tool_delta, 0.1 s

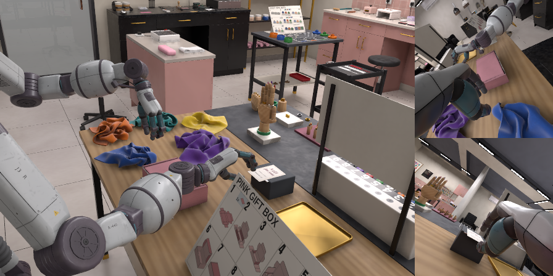R 149 689 1151, 70 63 34, 56 -78 27, 30, tips 21 33 153, 30 83 154, 6 84 155. L -204 653 1368, 0 100 0, -66 0 75, 32, tips 21 -32 153, 30 -84 154, 6 -84 154. Base. Camera 794, 1 44 90, 100 -3 0

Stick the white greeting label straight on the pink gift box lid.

R500500502500500500500t500500500 L500500500500500500499t500500500i500500500m500500500 B500500500
